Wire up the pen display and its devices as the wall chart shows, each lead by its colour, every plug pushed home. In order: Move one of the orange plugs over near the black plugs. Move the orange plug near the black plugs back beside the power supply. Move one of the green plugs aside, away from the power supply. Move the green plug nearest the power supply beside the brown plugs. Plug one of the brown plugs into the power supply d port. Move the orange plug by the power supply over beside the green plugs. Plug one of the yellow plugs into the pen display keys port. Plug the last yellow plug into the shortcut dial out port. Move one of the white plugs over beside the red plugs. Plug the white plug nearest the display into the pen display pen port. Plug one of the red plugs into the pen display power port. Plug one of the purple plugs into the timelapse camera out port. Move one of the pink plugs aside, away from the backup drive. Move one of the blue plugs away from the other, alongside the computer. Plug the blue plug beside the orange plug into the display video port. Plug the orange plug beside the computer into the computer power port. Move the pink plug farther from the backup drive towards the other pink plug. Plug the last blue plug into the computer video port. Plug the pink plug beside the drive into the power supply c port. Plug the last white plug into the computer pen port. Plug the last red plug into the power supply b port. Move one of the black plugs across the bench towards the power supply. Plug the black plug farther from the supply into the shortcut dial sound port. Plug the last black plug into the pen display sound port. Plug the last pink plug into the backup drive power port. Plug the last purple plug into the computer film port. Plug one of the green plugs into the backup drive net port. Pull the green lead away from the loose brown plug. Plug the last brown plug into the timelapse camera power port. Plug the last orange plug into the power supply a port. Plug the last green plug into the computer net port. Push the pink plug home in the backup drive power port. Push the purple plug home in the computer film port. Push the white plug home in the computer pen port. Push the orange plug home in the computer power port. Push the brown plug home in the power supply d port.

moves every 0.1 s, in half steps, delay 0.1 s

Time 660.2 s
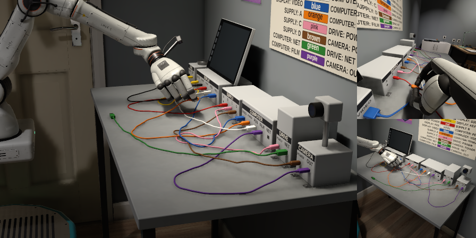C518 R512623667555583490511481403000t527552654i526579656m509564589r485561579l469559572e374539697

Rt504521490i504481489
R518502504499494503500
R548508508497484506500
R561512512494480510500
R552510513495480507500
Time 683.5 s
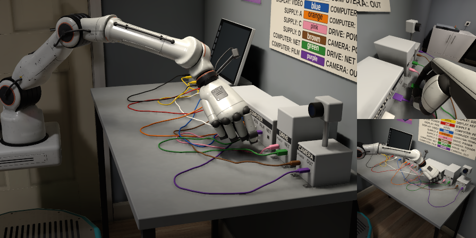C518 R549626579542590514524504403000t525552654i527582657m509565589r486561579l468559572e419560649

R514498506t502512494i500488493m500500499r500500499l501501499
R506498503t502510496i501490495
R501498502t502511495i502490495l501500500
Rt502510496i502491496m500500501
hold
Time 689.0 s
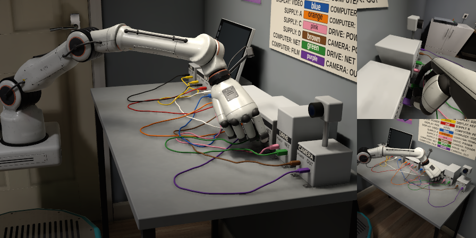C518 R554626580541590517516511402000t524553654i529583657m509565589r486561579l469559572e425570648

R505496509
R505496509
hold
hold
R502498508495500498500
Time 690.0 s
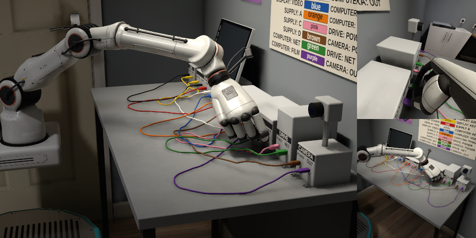C518 R554626581543590511516505401000t524553654i529583657m509565589r486561579l469559572e424566650

hold
R496496505
R492496502
R489498501
R489496501
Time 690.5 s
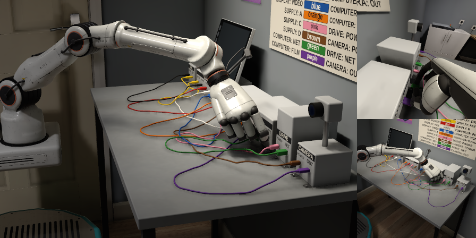C518 R553626581543590511516505401000t524553654i529582657m509565589r486561579l469559572e423564650

Rt504516492i500482490m500500499
Rt503511495i499486493m500500498r500501499l500501499
Rt503508497i499489495
Rm501500500
Rt502509496i501489495m500500501l501499501
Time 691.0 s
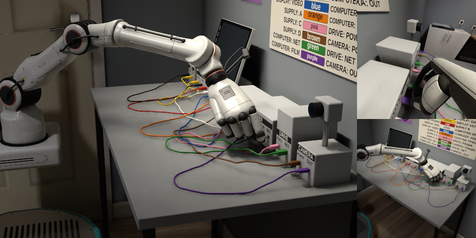C518 R553626580543590511516505401000t524552655i527582657m509565587r486562578l468560571e422564650

hold
R486496499500498500500r500499501
R453490489
R426484481501498497500t502510495i502489494
R427480483t502511495i502488494m500499501
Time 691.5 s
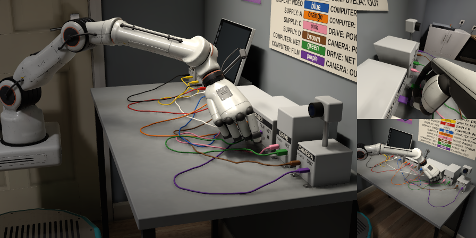C518 R546625579543590512517505402001t524552655i526582657m509565588r486561579l469559572e416556650

R441484488t502514494i502486493
R459488492t502516492i503484491
R470492496t502517492i503483491
R484494500t501512494i502487493m500501499r499501499
Rt501510495i501489494
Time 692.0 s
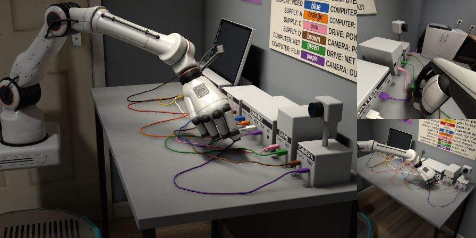C518 R534623576544589512517505402000t524552655i526582657m509564589r486561579l469559572e408549652

Ri502490495
hold
hold
hold
R497496504 B500499500
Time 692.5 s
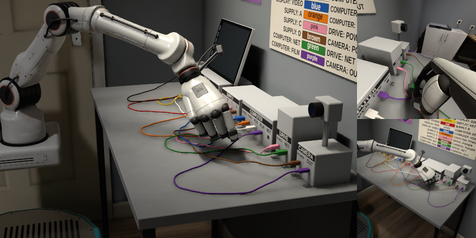C518 R534623576543589512517505402001t523552654i526582657m509565588r485562579l468559572e408549651

R497496506 B500497500
R498496508 B500496500
R496498509 B500496500
R495498512 B500496500
R496498514 B500495500
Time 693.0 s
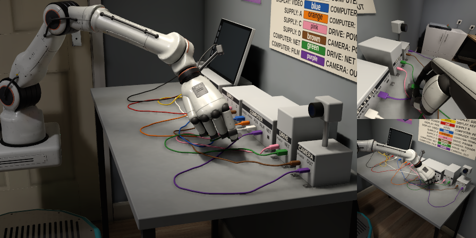C518 R534623576543589512517505402001t523552654i526582657m509565588r485562579l468559572e408548651

R496496514 B500493500
R494496514 B500492500
R495498516 B500492500
R494498519 B500492500
R494496519t501510496m500499501 B500491500
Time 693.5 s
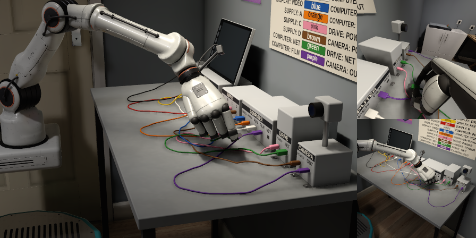C518 R534623576543589512517505402001t523552654i526582657m509565588r485562579l468559572e407546649

R493496520 B500490500
R494496522500498500500 B500489500
R493498524 B500488500
R494498526 B500488500
R494498526 B500488500
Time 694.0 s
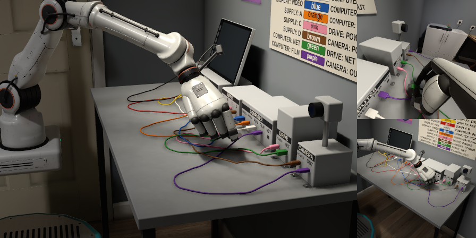C518 R534623576543589512518505402000t523552654i526582657m509564589r485562579l468559572e406544646

R492498527 B500487500
R492496527 B500486500
R493496529 B500485500
R491498530 B500485500
R491498530t500509496 B500485500
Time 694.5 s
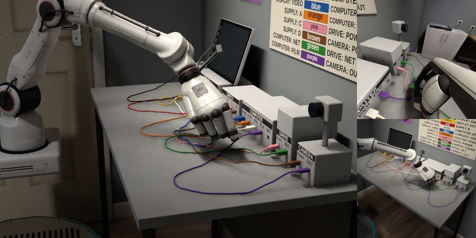C518 R534623576543589512518505402000t523552654i526582657m509564589r485562579l468559572e405541642

R492498532 B500485500
R492498532 B500484500
R490496533 B500483500
R490498533 B500483500
R491498534 B500483501
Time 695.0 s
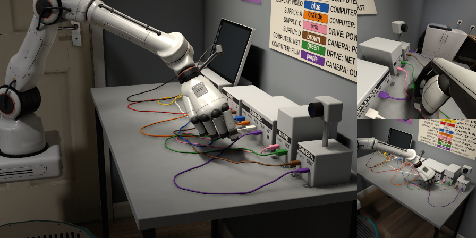C518 R534623576543589512518505402000t522552654i526582657m509564589r485562579l468559572e404538637

R491498534 B500483501
R491498534 B500483500
R491498534 B500483500
R491496534 B500483500
R489498535 B500483500
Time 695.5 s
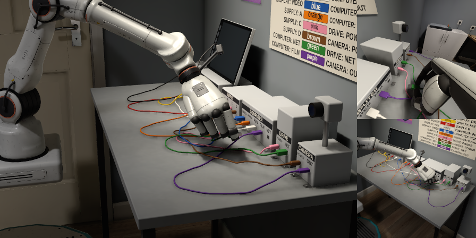C518 R534623576543589512518505402000t522552654i526582657m509564589r485562579l468559572e403536632

R491498534 B500483500
R491500534 B500482500
R490498533t501510496i502489494 B500483500
R491496534t501509496 B500483500
R491498534 B500483500
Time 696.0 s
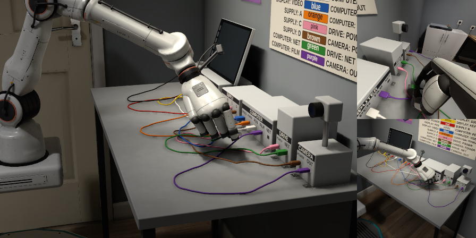C518 R534623576543589512518505402000t522552654i526582657m509564589r485562579l468559572e401534626

R491498534 B500483500
R492498532 B500483500
R492498532 B500484500
R492500532 B500484500
R491498530 B500485500
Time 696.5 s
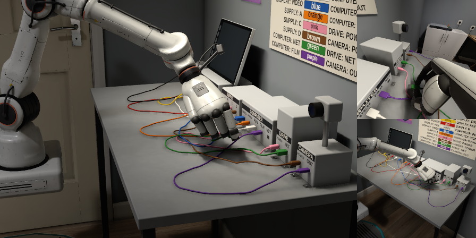C518 R534623576543589512518505402000t522552654i526582657m509564589r485562579l468559572e401532620

R493496529 B500485500
R493498529 B500486500
R492498527 B500486500
R492498527 B500486500
R493498524 B500487500
